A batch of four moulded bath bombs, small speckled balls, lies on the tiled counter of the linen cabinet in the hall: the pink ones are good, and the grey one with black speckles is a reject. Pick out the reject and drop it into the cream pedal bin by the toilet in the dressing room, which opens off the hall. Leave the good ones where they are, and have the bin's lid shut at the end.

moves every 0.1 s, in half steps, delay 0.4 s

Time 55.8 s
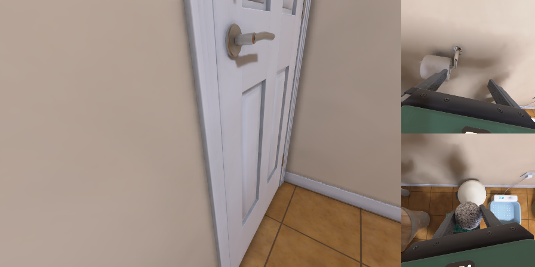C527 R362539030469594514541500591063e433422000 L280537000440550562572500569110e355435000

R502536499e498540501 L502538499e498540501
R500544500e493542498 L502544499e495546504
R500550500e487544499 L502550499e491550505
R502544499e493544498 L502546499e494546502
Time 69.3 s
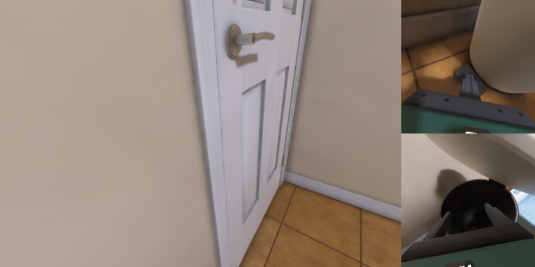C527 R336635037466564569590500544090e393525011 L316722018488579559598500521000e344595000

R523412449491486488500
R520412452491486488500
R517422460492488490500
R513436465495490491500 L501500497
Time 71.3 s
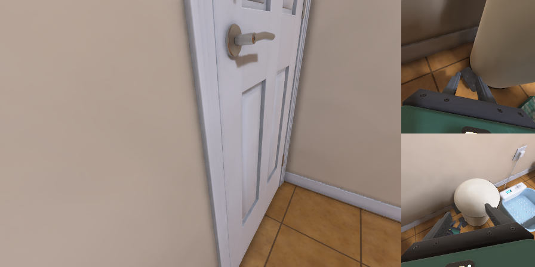C527 R347603013465574557581495558090e427501000 L315697010487580559598501521049e342570000

hold
L500498500
hold
hold
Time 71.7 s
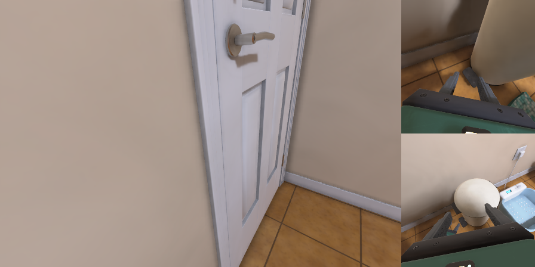C527 R347603013465574557581495558090e427501000 L314688006487580559598500521050e341558000

hold
hold
hold
hold
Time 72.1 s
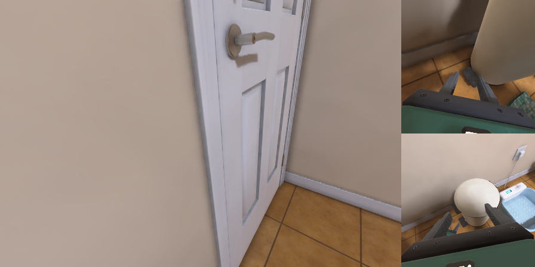C527 R347603013465574557581495558090e427501000 L314688006487580559598500521050e341558000

hold
hold
hold
hold
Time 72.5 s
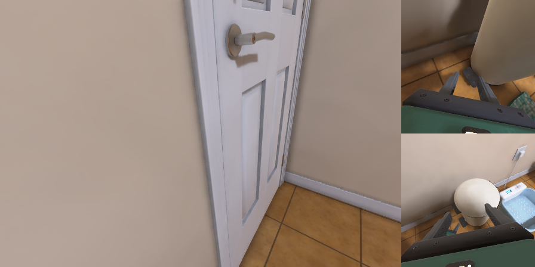C527 R347603013465574557581495558090e427501000 L314688006487580559598500521050e341558000

done
